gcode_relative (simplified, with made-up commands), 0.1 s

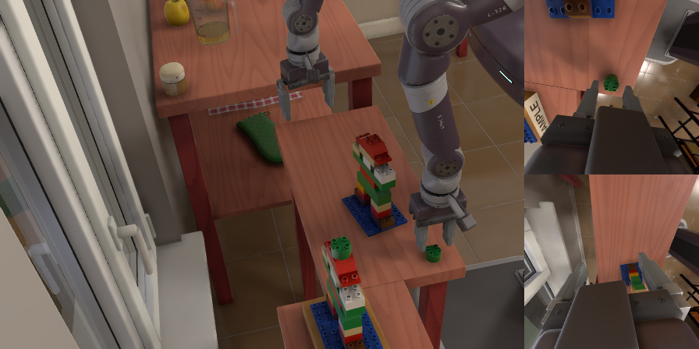R 478 -171 952, 0 0 -100, -98 -21 0, 94. L 300 160 810, 0 0 -100, -100 -2 0, 45. Base. Camera 656 958 1759, -3 -75 -65, -98 15 -12

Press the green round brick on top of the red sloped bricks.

T1 G91 G1 X0.6 Y0.7 Z0.0
